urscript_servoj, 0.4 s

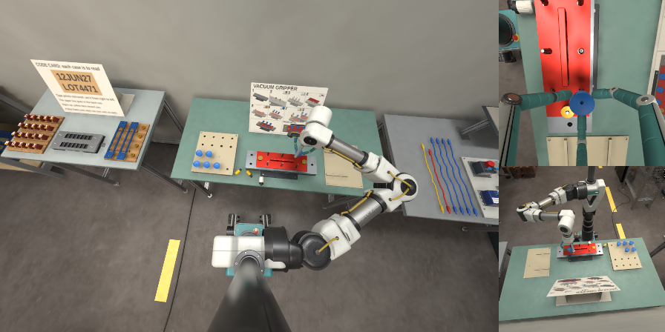R joints 98 62 -77 126 100 -103 101, 491 -262 152, 1 -2 -100, 81 -58 2, 38, tips 0 -24 197, 21 13 199, -23 13 198. Torso joints 296. Base. Camera 102 -8 955, 36 1 -93, 1 -100 0
servoj([1.7119, 1.0788, -1.3430, 2.2016, 1.7421, -1.7948, 1.7598])
rq_move(200)
set_thumb([0.000, -0.024, 0.197])
set_index([0.021, 0.013, 0.199])
set_middle([-0.023, 0.013, 0.198])
set_torso([0.296])
set_base([0.000, 0.000, 0.0000])

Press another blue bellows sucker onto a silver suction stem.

servoj([1.7351, 1.0645, -1.3280, 2.1913, 1.7728, -1.8193, 1.7705])
rq_move(184)
set_thumb([0.000, -0.030, 0.199])
set_index([0.027, 0.016, 0.199])
set_middle([-0.027, 0.016, 0.199])
set_base([0.000, 0.000, 0.0001])
